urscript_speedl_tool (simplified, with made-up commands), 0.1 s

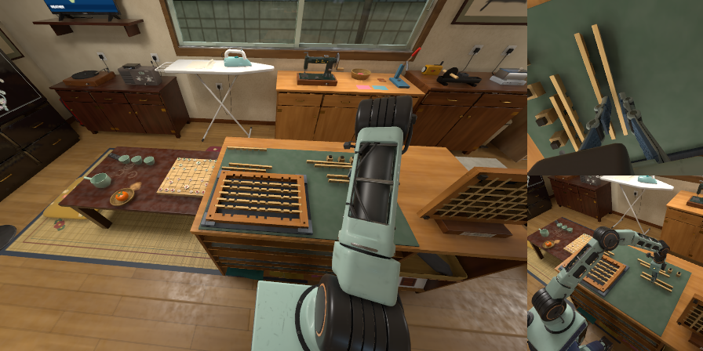R 432 635 572, 0 100 0, -9 0 -100, 19. Base. Head 5 48. Camera 695, 0 74 67, 100 0 0

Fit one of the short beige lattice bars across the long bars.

speedl(in_tool([0.001, 0.000, 0.051, 0.00, 0.00, 0.00]), a=5)
rq_move(219)
set_base([0.000, 0.000, 0.00])
set_head([0.00, 0.00])
